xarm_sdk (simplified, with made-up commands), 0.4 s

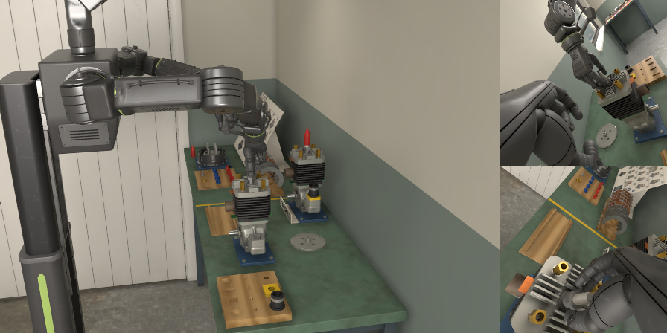R 482 4 248, -5 -23 -97, 20 95 -24, 29, tips 12 19 104, 20 60 106, 6 60 106, -8 34 55, -18 33 50. L 447 228 313, 12 -29 -95, -35 88 -31, 18, tips 14 -18 90, 14 -60 91, 5 -36 62, -8 -34 55, -18 -32 50. Base. Camera 230 -1392 776, 17 93 -34, 98 -18 -2
right.set_servo_cartesian([481.7, 3.6, 248.2, -166.4, -0.3, 168.2])
right.set_gripper_position(307)
right.move_thumb(12.5, 18.6, 104.5)
right.move_index(19.7, 60.3, 105.6)
right.move_middle(5.7, 60.4, 105.7)
right.move_ring(-8.0, 33.9, 55.1)
right.move_little(-17.6, 33.2, 49.6)
left.set_servo_cartesian([447.2, 228.0, 313.4, -162.0, 0.2, -158.2])
left.set_gripper_position(189)
left.move_thumb(13.8, -17.9, 90.3)
left.move_index(14.0, -60.4, 91.5)
left.move_middle(5.2, -36.5, 62.1)
left.move_ring(-8.4, -34.1, 55.3)
left.move_little(-18.2, -32.5, 49.8)
base.move(0.0, 0.0, 0.0)

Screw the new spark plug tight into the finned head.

right.set_servo_cartesian([480.8, 3.4, 241.1, -169.6, -0.5, 219.4])
right.set_gripper_position(228)
right.move_thumb(12.5, 23.6, 104.5)
right.move_index(19.7, 54.3, 105.6)
right.move_middle(5.0, 54.4, 105.7)
right.move_ring(-8.0, 33.9, 55.3)
right.move_little(-17.4, 33.2, 49.7)
left.set_servo_cartesian([447.0, 227.9, 313.4, -162.0, 0.2, -158.2])
left.set_gripper_position(194)
left.move_thumb(13.8, -17.8, 90.3)
left.move_index(14.1, -60.1, 91.4)
left.move_middle(5.2, -36.5, 61.7)
left.move_ring(-8.4, -34.2, 55.3)
left.move_little(-17.4, -32.7, 50.1)
base.move(0.1, 0.0, 0.0)
